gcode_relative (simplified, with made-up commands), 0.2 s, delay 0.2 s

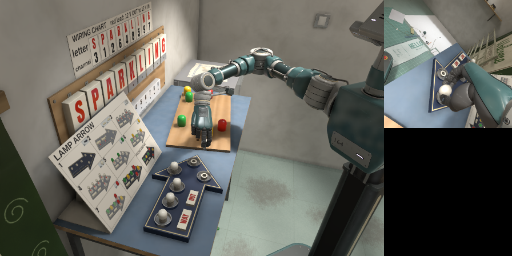R 407 -345 120, 1 0 -100, 41 91 1, 19, tips 15 30 124, 25 63 125, 6 64 125, -10 43 56, -22 42 51. Base. Camera 840 417 758, -37 -75 -55, -90 43 3

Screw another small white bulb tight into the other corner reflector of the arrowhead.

G91 G1 X15.3 Y28.8 Z-18.2 A0.0 B0.0 C13.6 S3.9
